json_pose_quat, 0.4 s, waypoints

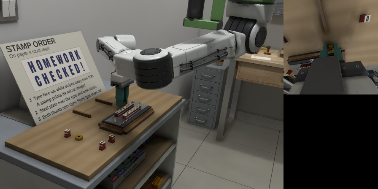R 726 87 45, 0 0 -100, -1 -100 0, 22. Base. Camera 184 1010 487, 42 -84 -35, -88 -47 7
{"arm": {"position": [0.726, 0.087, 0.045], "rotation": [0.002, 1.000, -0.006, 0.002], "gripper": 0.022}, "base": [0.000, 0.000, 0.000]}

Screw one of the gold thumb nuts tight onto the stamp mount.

{"arm": {"position": [0.712, 0.085, 0.081], "rotation": [0.002, 0.983, 0.183, 0.000], "gripper": 0.012}}
